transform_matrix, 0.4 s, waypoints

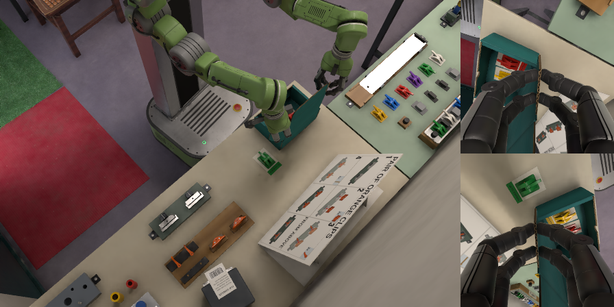R 529 -160 174, 11 18 -98, -86 50 -1, 0, tips 18 -8 144, 18 5 144, -18 7 144, -18 -6 145. L 555 63 173, 6 -20 -98, 95 30 0, 0, tips 19 9 145, 18 -4 144, -18 -6 144, -18 7 144. Base. Camera 774 -694 1364, -24 29 -93, 76 65 1
right matrix: -0.493 -0.863 0.110 0.529 -0.845 0.505 0.177 -0.160 -0.208 -0.005 -0.978 0.174; gripper: 0.000; thumb: 0.018 -0.008 0.144; index: 0.018 0.005 0.144; middle: -0.018 0.007 0.144; ring: -0.018 -0.006 0.145
left matrix: -0.296 0.953 0.065 0.555 0.932 0.304 -0.197 0.063 -0.207 0.002 -0.978 0.173; gripper: 0.000; thumb: 0.019 0.009 0.145; index: 0.018 -0.004 0.144; middle: -0.018 -0.006 0.144; ring: -0.018 0.007 0.144
base: 0.000 0.000 0.000

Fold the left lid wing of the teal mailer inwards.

right matrix: -0.826 -0.535 0.180 0.519 -0.523 0.845 0.110 -0.149 -0.211 -0.004 -0.978 0.174; thumb: 0.018 0.007 0.136; index: 0.018 -0.017 0.131; middle: -0.018 -0.016 0.131; ring: -0.018 0.017 0.131
left matrix: -0.689 0.709 0.149 0.543 0.695 0.705 -0.144 0.054 -0.207 0.004 -0.978 0.172; thumb: 0.019 -0.006 0.137; index: 0.018 0.018 0.131; middle: -0.018 0.017 0.131; ring: -0.018 -0.017 0.131
